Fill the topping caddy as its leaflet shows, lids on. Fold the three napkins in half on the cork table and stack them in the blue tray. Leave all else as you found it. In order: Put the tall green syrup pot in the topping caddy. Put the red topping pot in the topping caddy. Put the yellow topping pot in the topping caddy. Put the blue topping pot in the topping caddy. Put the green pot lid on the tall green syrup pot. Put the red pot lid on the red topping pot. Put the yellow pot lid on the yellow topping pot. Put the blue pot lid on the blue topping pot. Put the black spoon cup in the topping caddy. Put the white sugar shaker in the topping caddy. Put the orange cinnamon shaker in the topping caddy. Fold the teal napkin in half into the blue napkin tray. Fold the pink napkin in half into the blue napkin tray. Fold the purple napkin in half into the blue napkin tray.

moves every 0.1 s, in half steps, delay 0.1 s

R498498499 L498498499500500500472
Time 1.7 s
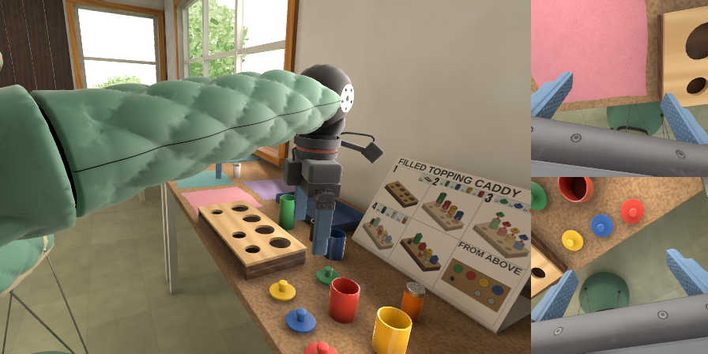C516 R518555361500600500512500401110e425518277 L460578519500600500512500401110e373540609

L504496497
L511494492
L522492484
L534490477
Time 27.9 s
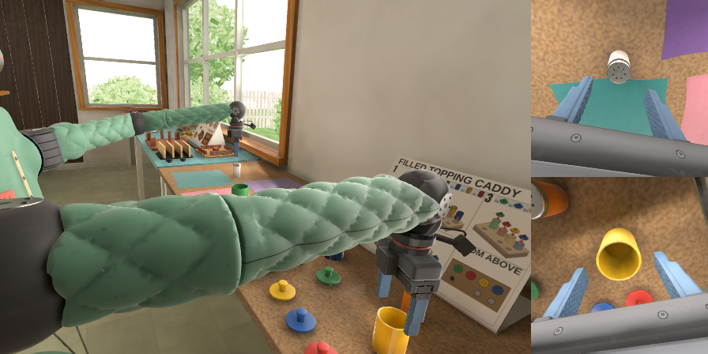C516 R560594359500600500512500401083e447535300 L468582620500600500512500401064e342548619

R500538500
R498528499
R498520499
hold
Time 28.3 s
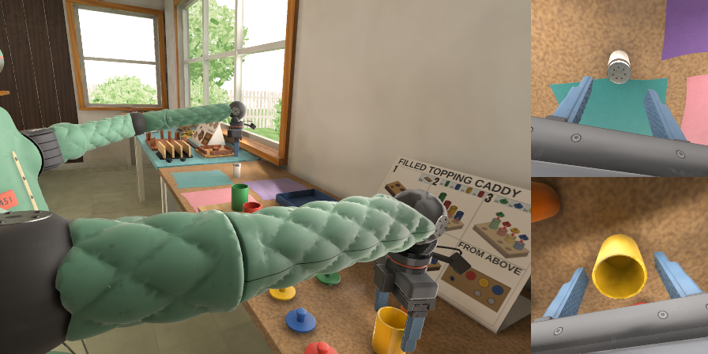C516 R560601359500600500512500401083e447537301 L468582620500600500512500401064e342548619

R499500497
R497498496501500498468
R496498498
hold
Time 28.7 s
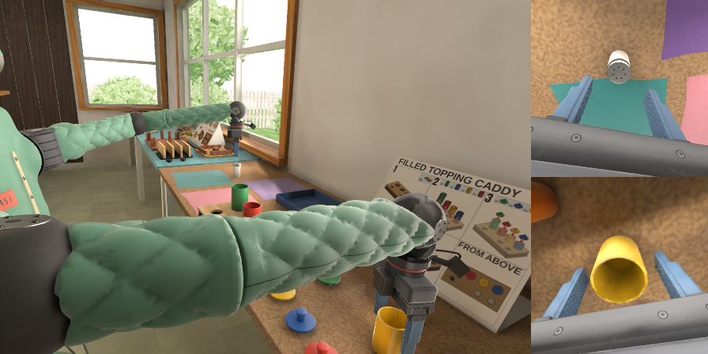C516 R560601359500600500512500401070e447538300 L468582620500600500512500401064e342548619

hold
hold
hold
hold
R499496497500500500490
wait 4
R498488499
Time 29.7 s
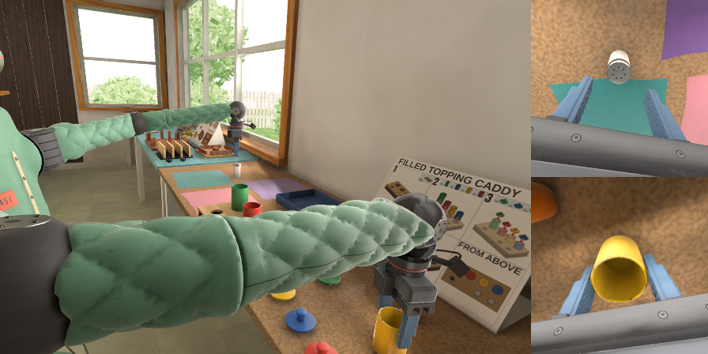C516 R560601359500600500512500401058e447537300 L468582620500600500512500401064e342548619

R498474499
R496458498
R496446498
R497438501
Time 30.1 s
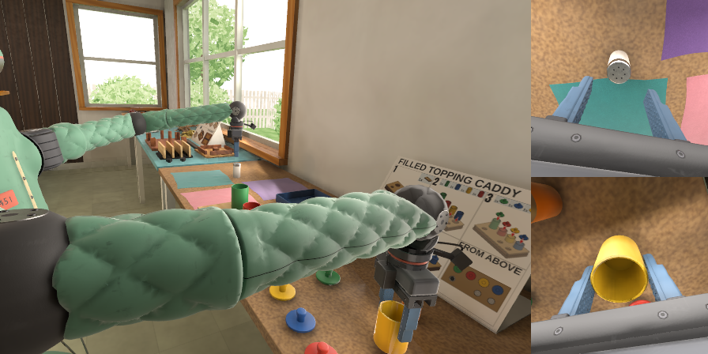C516 R560593359500600500512500401058e447534300 L468582620500600500512500401064e342548619

R495436506
R485444521
R471460539e508482520
R461476559e508484520
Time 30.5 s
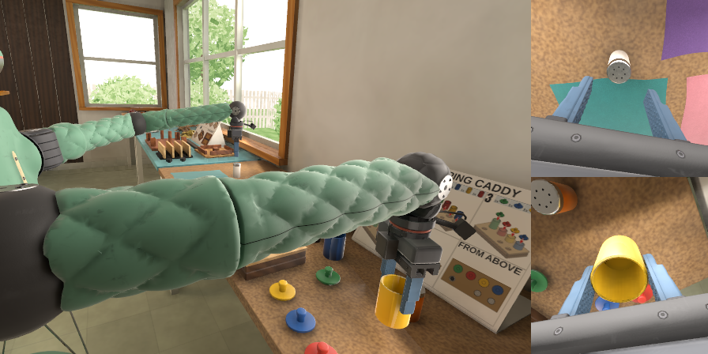C516 R558583363500600500512500401058e446529301 L468582620500600500512500401064e342548619

R454492571
R451498578
R450496575
R450496575
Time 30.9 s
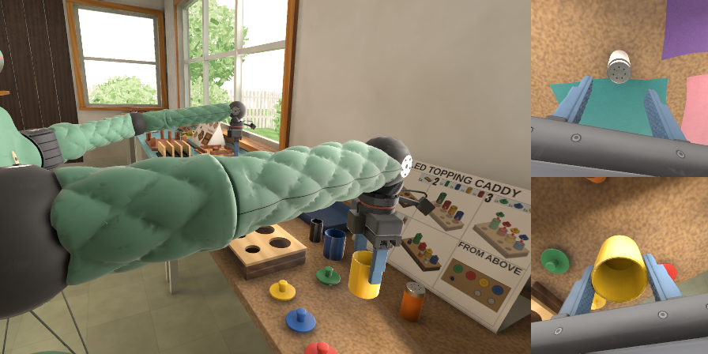C516 R548581379501600499512499401058e446527302 L468582620500600500512500401064e343548619

R450498575
R450498575e518496534
R451496578e517494536
R451496578e518496539
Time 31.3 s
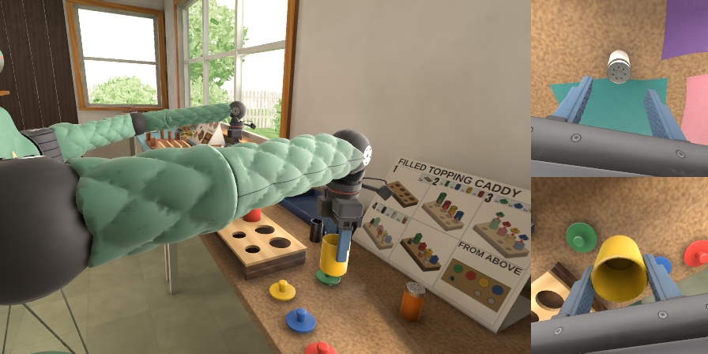C516 R536581399501600499512499401058e448524306 L468582620500600500512500401064e343548619

R450498575e520500540
R450498575e521500542
R449498577e521498547
R450496575e519498546
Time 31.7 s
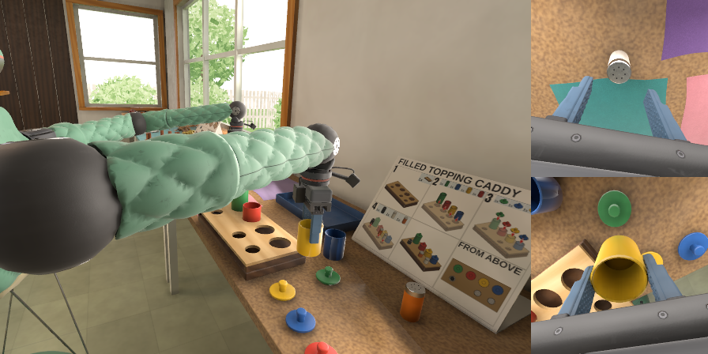C516 R526581414500600499512499401058e450523313 L468582620500600500512500401064e343548619

R451494578e523500552
R452496576e522498554
R449498577e521498556
R450496575e521502556
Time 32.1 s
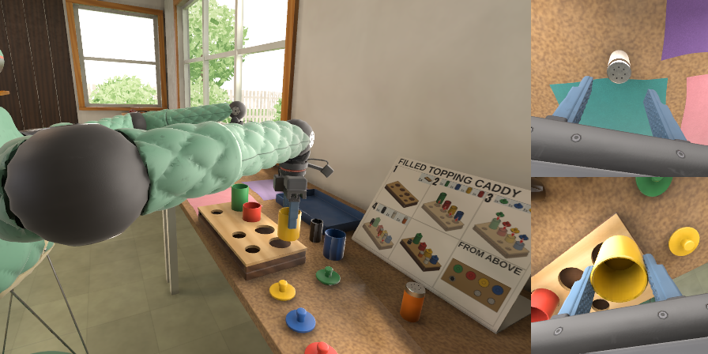C516 R515581431500600499512499401058e453520322 L468582620500600500512500401064e343548619

R454496571e520500557
R460500560e517500554
R464500551
R475508535
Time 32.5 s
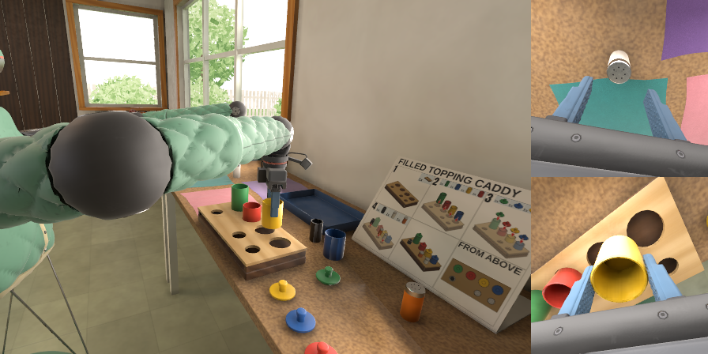C516 R506582447500600499512499401058e456519331 L468582620500600500512500401064e343548619

R485518520
R491522509
R494518504
R497508501
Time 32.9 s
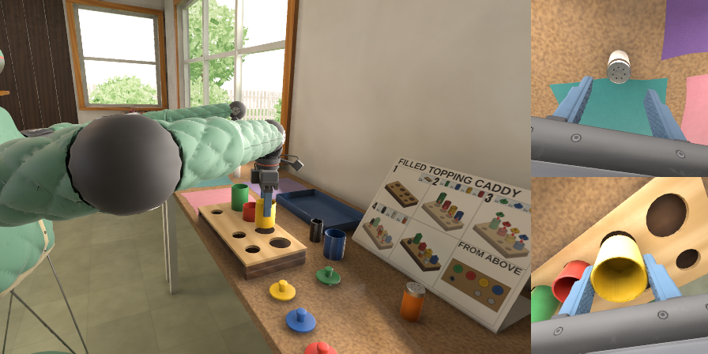C516 R503586451500600500512500401058e457521333 L468582620500600500512500401064e343548619

hold
hold
hold
R498502495
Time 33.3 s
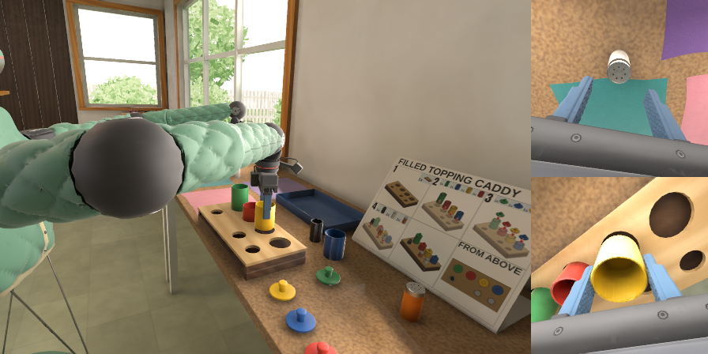C516 R503587452500600500512500401058e457521333 L468582620500600500512500401064e343548619

R498506495
R500510496
R499512497
R499514497
